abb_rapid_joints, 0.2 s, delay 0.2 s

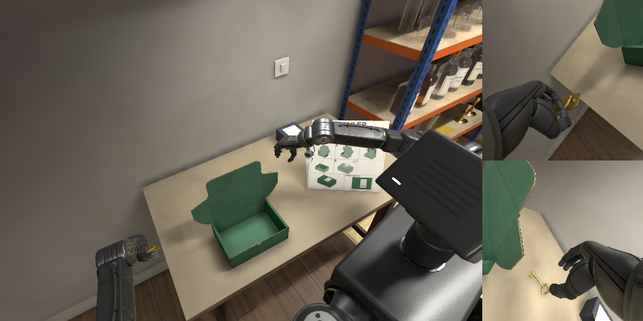R joints 62 58 -59 113 56 -60 32, 562 -199 991, 17 6 -98, 91 37 18, 34, tips 12 16 104, 17 63 105, 3 63 105, -11 63 102, -23 65 92. L joints 73 69 -77 86 89 -51 -9, 574 386 938, 0 1 -100, -92 39 1, 0, tips 17 -36 89, 16 -49 91, 5 -38 53, -9 -36 47, -19 -35 43. Torso joints 712. Base. Camera 56 345 1672, 61 -41 -68, -62 -78 -8
T_ROB_R: MoveAbsJ [61.9,57.9,-58.7,112.7,55.5,-60.4,31.7], vmax, fine, tool0;
T_ROB_R: g_MoveTo 34.4;
T_ROB_R: Set_thumb [12.2,15.9,104.5];
T_ROB_R: Set_index [17.3,62.8,105.0];
T_ROB_R: Set_middle [3.4,63.0,105.4];
T_ROB_R: Set_ring [-10.9,63.1,101.9];
T_ROB_R: Set_little [-23.2,65.4,91.7];
T_ROB_L: MoveAbsJ [72.8,69.4,-76.5,86.4,88.7,-50.5,-8.7], vmax, fine, tool0;
T_ROB_L: g_MoveTo 0.0;
T_ROB_L: Set_thumb [16.9,-35.8,89.2];
T_ROB_L: Set_index [15.9,-49.3,91.0];
T_ROB_L: Set_middle [5.3,-37.6,52.6];
T_ROB_L: Set_ring [-8.9,-35.7,47.1];
T_ROB_L: Set_little [-18.5,-34.9,42.6];
Set_torso [712.3];
Set_base [0.0,0.0,0.0];

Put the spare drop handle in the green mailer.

T_ROB_R: MoveAbsJ [60.4,46.3,-63.2,90.2,57.8,-54.3,17.8], vmax, fine, tool0;
T_ROB_R: g_MoveTo 34.5;
T_ROB_R: Set_thumb [12.4,16.5,104.4];
T_ROB_R: Set_middle [3.4,62.8,105.3];
T_ROB_R: Set_ring [-10.9,62.3,101.9];
T_ROB_R: Set_little [-23.2,65.5,91.7];
T_ROB_L: MoveAbsJ [73.5,71.0,-78.2,107.1,82.2,-51.2,2.5], vmax, fine, tool0;
T_ROB_L: Set_thumb [17.8,-46.9,82.3];
T_ROB_L: Set_index [18.3,-35.3,81.0];
T_ROB_L: Set_middle [5.3,-37.6,52.5];
T_ROB_L: Set_ring [-9.1,-35.9,47.0];
T_ROB_L: Set_little [-18.2,-34.9,42.5];
Set_base [0.1,0.0,0.0];
